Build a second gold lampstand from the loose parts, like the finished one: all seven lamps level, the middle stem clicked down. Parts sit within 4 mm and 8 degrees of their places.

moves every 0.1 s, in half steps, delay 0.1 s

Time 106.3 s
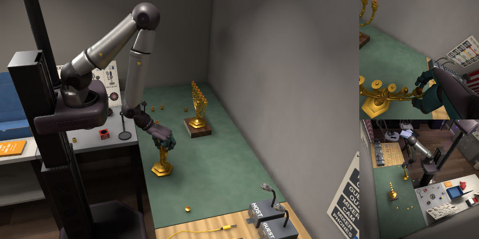C536 R483702481505600500600495492033t514523624i524571626m506571626r490543559l478540554e470567494

Rr500498504
Rt501500500r500499505
R498496499l500500502
R498488499
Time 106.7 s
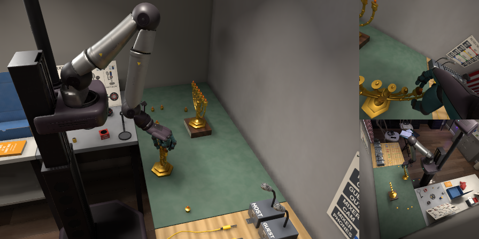C536 R483702481505600500600495492037t515521624i524573626m506572626r490540564l479539558e471568494

R499480497r500500501
R499472493
R501476480500498500500
R505486464500496500500
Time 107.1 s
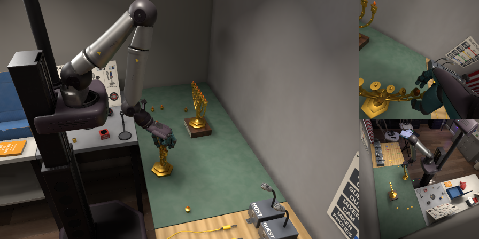C536 R483699481505600500600495492036t515521624i524573626m506572626r490540566l479539559e468564494

R511508443500492500500
R518532421499490502500
R522554405499488502500
R522568396499486502500
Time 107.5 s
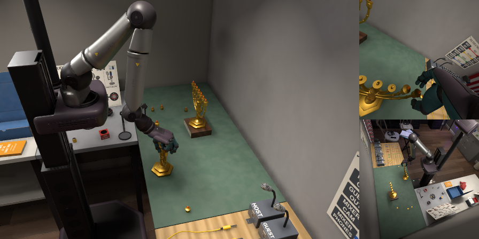C536 R486701471504600500600496497036t515521624i524573626m506572626r490540566l479539559e468564486

R522574392501486503500
R521574389501486503500
R520576391499486502500
R521576394499486502500e516586421
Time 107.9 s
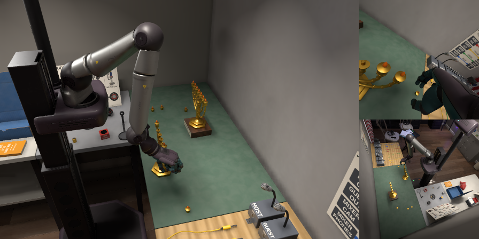C536 R490713453503600500600497505036t515521624i524573626m506572626r490540566l479539559e474577470

R523578404500486500500e515588431
R527576417499486502500
R535572441499486502500
R548566468499486502500
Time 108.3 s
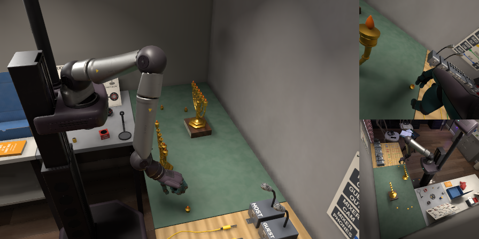C536 R495727437501600501599499513036t515521624i524573626m506572626r490540566l479539559e477591458

R556554491499488502500
R563542505498488499500
R555528510498490499500
R544516511
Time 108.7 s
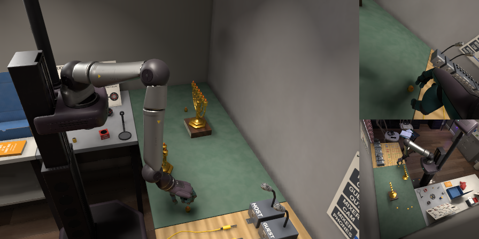C536 R504736435500600500598500521036t515521624i524573626m506572626r490540566l479539559e479602456

R528508507500496500500
R515502506
R505500503
hold
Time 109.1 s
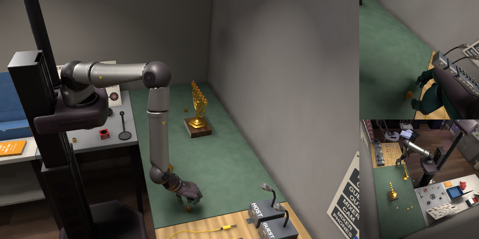C536 R509738436500600500597500523036t515521624i524573626m506572626r490540566l479539559e480604457

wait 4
R497498501
hold
hold
R497508501
R497522501
R497540501
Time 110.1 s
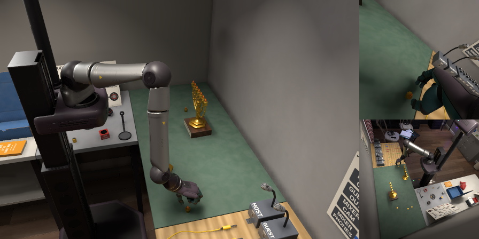C536 R509738436500600500597500523036t515521624i524573626m506572626r490540566l479539559e480605457

R497552501
R497554501497500501500
R497548501
R499536502
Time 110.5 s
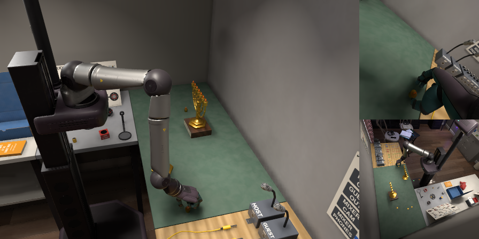C536 R509746436500600500597500523036t515521624i524573626m506572626r490540566l479539559e481612456

R499524502
hold
R497506501
hold
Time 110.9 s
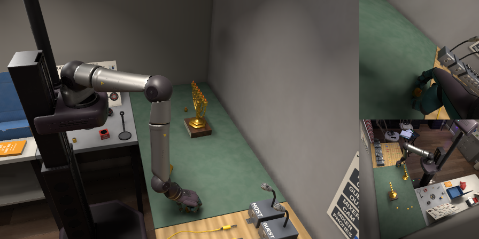C536 R509751436500600499597500523036t515521624i524573626m506572626r490540566l479539559e481616456

Rt500505500i500494500m500494500
hold
Ri500493500m500494500
Rt500504500i500493500m500494500
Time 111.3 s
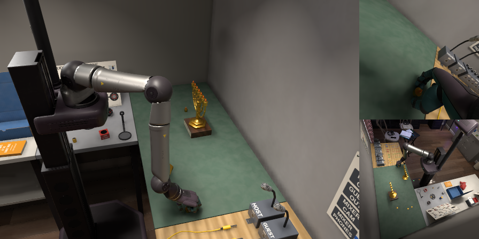C536 R509751436500600499597500523029t515525624i524568626m506568626r490540566l479539559e481617455

Rt500504500i500493500m500494500
Rt500504500i500493499m500494499
Rt500504500i500493499m500494499
Rt500504500i500494500m500494500
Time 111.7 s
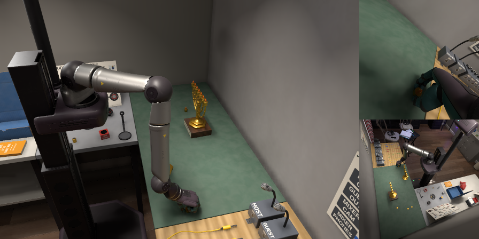C536 R509751436500600499597500523017t515529624i524560626m506561626r490540566l479539559e481617455

Rt500501500i499500500m500499500
Rt500507498i499499499m500499499
Rt501514496i498496498m500496497r500500497l501500497
Rt501516495i498493497m499493496
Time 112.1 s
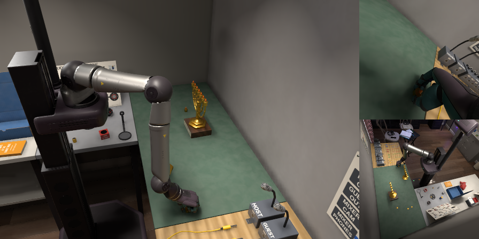C536 R509751436500600499597500523014t515530625i524558626m506559626r490540566l479539559e481617456

R499496502r500500497
R499490502t501514496i499491497m499492497r500500497l501500498
R499482502l500500498
R498474499r500500497l500500498
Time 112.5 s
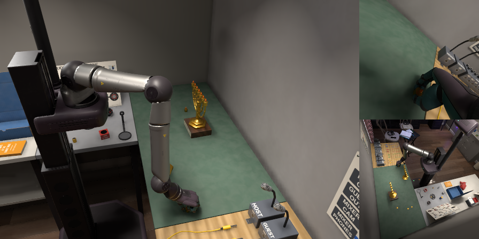C536 R509751436500600499597500523011t516532624i523558625m505558625r490540562l479539556e481617456

R498466499r500500497l500500498
R498460499
R497460501r500501498l500501498
R497470501
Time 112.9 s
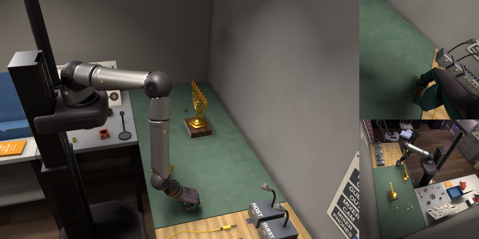C536 R509746436500600499597500523011t515532624i524557625m505558625r491540559l479539553e481612456

hold
Rr499501499l500501499
hold
hold
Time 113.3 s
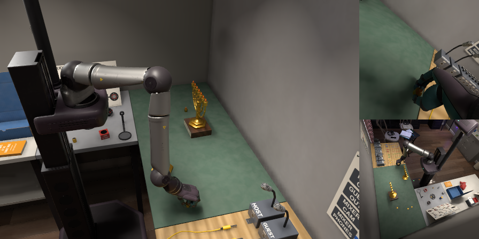C536 R509743436500600499597500523011t515532624i524557625m505558625r490542557l478541552e481609457

R496490503t500514496r500501499l500501499
R495480504500502500500
R494462512
R489442521501504498500
R484420535501506498500
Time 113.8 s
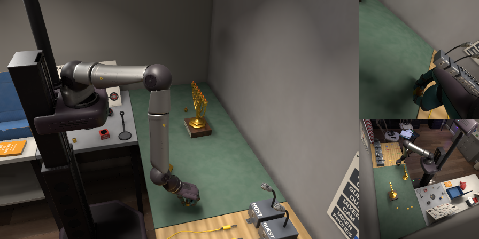C536 R509740437500600499597500523010t514532624i524557625m505558625r490542556l478542551e481606457

R479404545501506498500
R476392555501508498500
R472386560500508500500e473388561
R471384561500510500500
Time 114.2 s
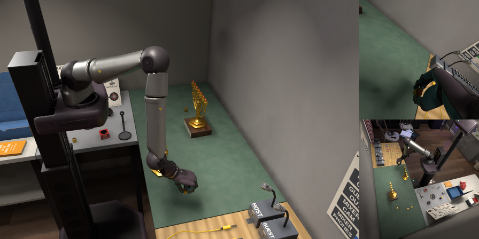C536 R506725443501600500598499519010t514532624i524557625m505558625r490542556l478542551e479591463

R470384563498510499500t502514495r500501500
R472384564501510498500
R472384564501508498500
R470386563501508498500
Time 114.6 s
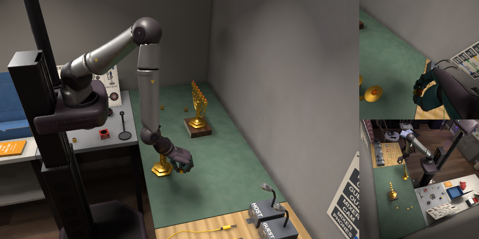C536 R502706454502600499599498513010t514532624i524557625m505558625r490543556l478542551e471571474

R469390565501508498500
R467404573501510498500
R462422582500510500500
R458450595500510500500
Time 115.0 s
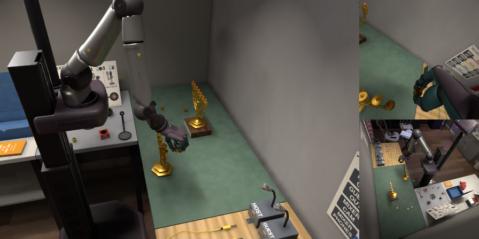C536 R497687465503600499600497508010t514532623i524557625m505558625r490543556l478542551e456553484

R452474606498508499500
R449498613499508497500
R448514615499510497500
R446528614500510500500t503513496i498492497m500492496e500522619
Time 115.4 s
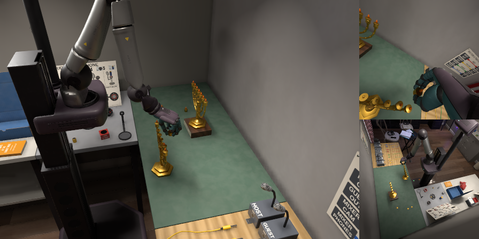C536 R490681482504600498600496503010t514532623i524557625m505558625r490543556l478542551e446546497

R447536612500510500500e500534631
R449542609498510499500e497544633
R451546601499510497500e492550629
R459546585499508497500
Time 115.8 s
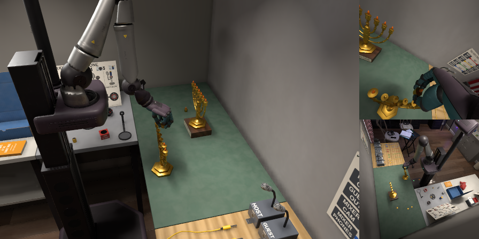C536 R481687502504600498600496497010t515532624i524557625m505558625r490543556l478542551e446550518

R467544564499508497500
R479538541
R486530522
R494518508500502500500
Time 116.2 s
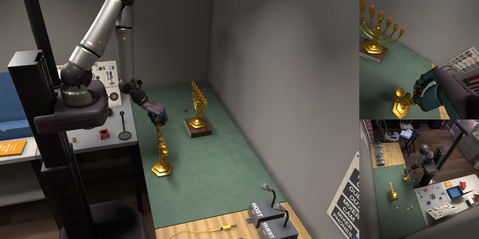C536 R475694514505600497600494492010t515532624i524557625m505558625r490543556l478542551e445559535

R497508501
hold
hold
hold
hold
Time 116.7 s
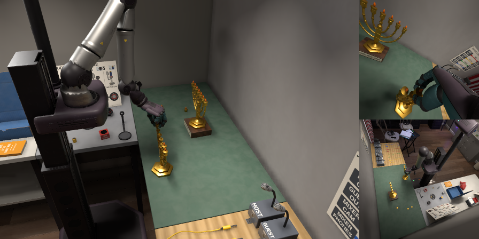C536 R475697516505600497599494492010t515532624i524557625m505558625r490543556l478542551e446562538

hold
R500498496
hold
Rt501513497i498491497
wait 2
R497500496501500498500
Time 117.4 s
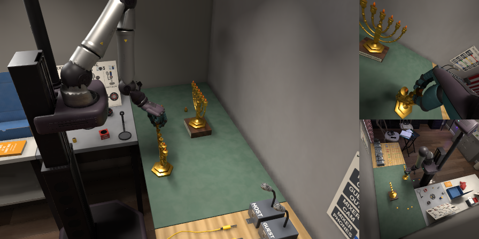C536 R475697515505600497599494492010t515532624i524556625m505557625r490543556l478542551e446562537

R496502495503500495500
R496506495504500493500
R497508496
R496510498
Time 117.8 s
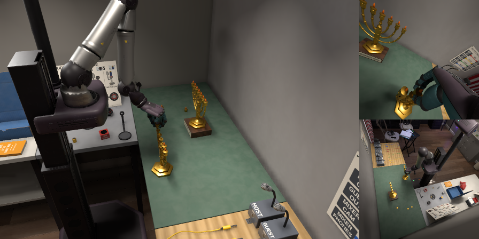C536 R475697515508600498599492492010t515532624i524556625m505557625r490543556l478542551e447563538

R496512498
R499512497
R499512497
R499512497
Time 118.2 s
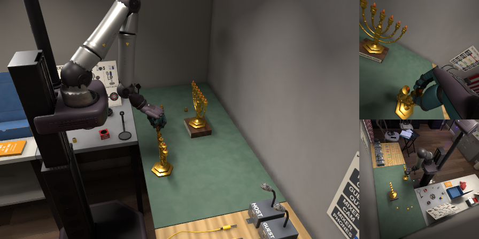C536 R475699515509600498599491491010t515532624i524556625m505557625r490543556l478542551e449567540

R497512496
R497510496t501515495m501494497
hold
hold
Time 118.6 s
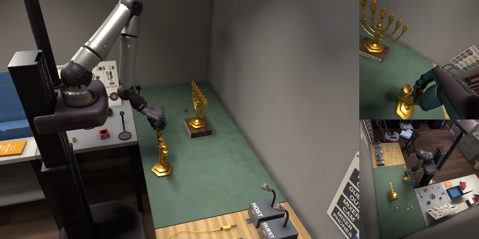C536 R475701515509600498599491491010t515532624i524556625m506557625r490543556l478542551e451569541

hold
R499500497t501510497i498494498m499494498
Rt501503499i499498499m500498499
Rt500499500i500501500m500501500
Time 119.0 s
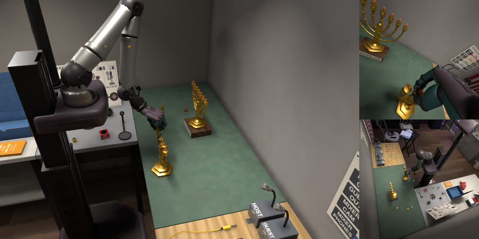C536 R475702515509600498599491491010t514532624i524556625m507558625r490543556l478542551e452570541

Rt500497500i500503500m500503500
Rt500496500i500505500m500505500
Rt500488500i500516500m500514500r500498503l500498504
Rt501491500i500513500m500511500r500499503l500499503
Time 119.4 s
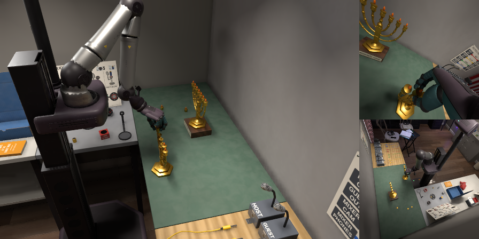C536 R475702515509600498599491491017t514529624i524560625m507562625r490543556l478542551e452570541

Rt501495500r500498507l501498506
Rr500500504l501500503
Rt500501500r500500504l500500503
Rr500500502l500500502
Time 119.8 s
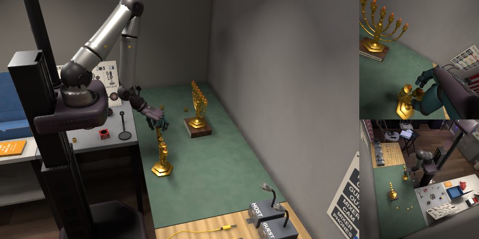C536 R475702515509600498599491491037t515521624i524572625m507572625r490541562l479540556e452570541

R496492498r500500502
R498484499
R496474503r500499501l500500501
R495468509500496500500r500499501
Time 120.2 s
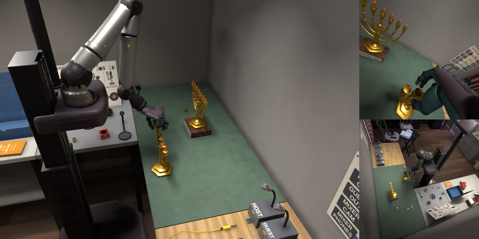C536 R475700515509600498599491492036t515521624i524572625m507572625r490541565l478540558e451569541

R491472527500490500500r500499501
R489482548500484500500l501499501
R482504574499476502500
R478522595501468503500
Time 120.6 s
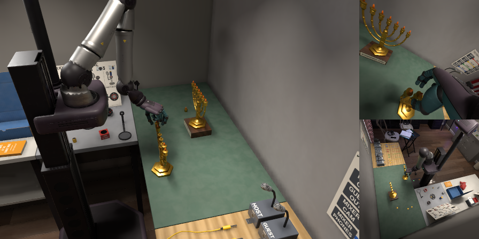C536 R473696521509600499600491498036t515521624i524572625m507572625r490540566l479539559e445563539

R476536609501464503500
R474542617501460503500
R472546620501460503500
R472546620501460503500e471540552
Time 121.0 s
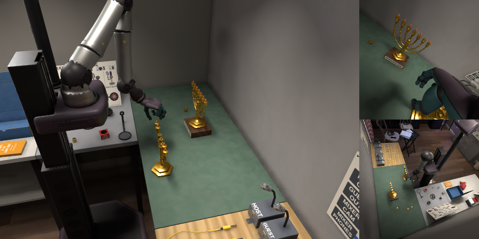C536 R470702540507600500598493519036t515521624i524572625m507572625r490540566l479539560e440566547

R472546620501460503500
R472546620501460503500
R472546620499460502500
R472546620499460502500
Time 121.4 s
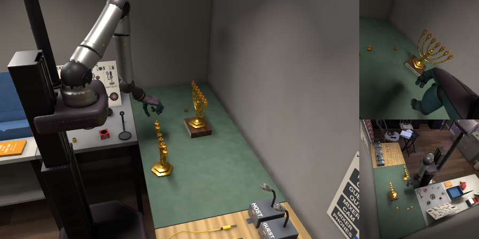C536 R465711560505600501591495541036t515521624i524572625m507572625r490540566l479539560e436573555

R471546622499460502500
R473546623501460503500
R474546621501460503500
R472546620501460503500
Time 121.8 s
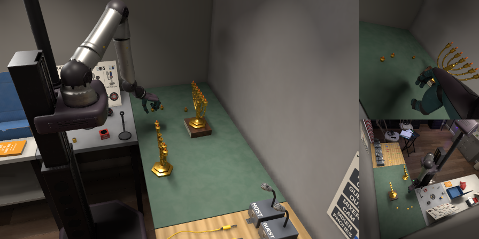C536 R460719582504600501579496561036t515521624i524572625m507572625r490540566l479539560e433580561

R472546620499460502500
R474546621499460502500
R476544620499458502500
R481542616499460502500
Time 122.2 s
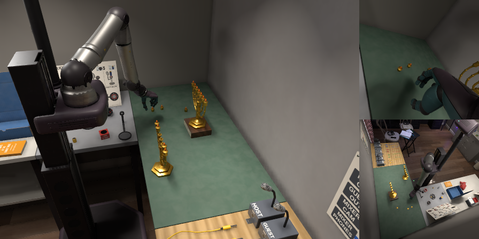C536 R456727602502600501563498578036t515521624i524572625m507572625r490540566l479539560e431588566

R491540610499460502500
R501536604499460502500
R510530590499464502500
R515524575500468500500
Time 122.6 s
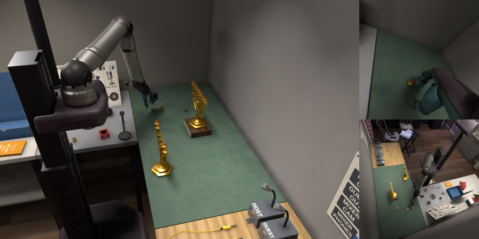C536 R454734621501600500542500591036t515521624i524572625m507572625r490540566l479539560e434598568

R516516553502476501500
R511510535502484501500
R506504519502490501500
hold
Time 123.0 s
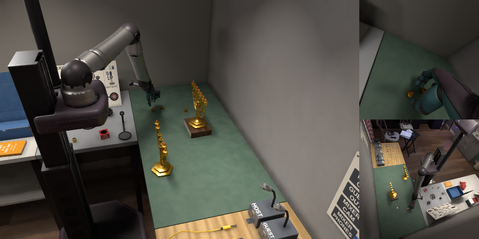C536 R457737631500600500530500595036t515521624i524572625m507572625r490540566l479539560e442605566

hold
hold
hold
R501510498
R501522498
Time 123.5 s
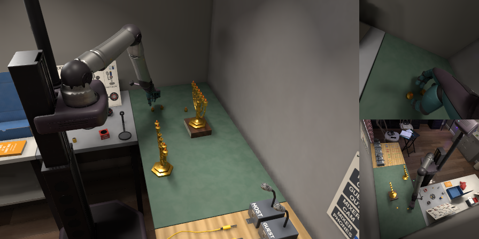C536 R457738631500600500528500596036t515521624i524572625m507572625r490540566l479539560e444607566

R501540498
R501550498
R501552498
R499548497
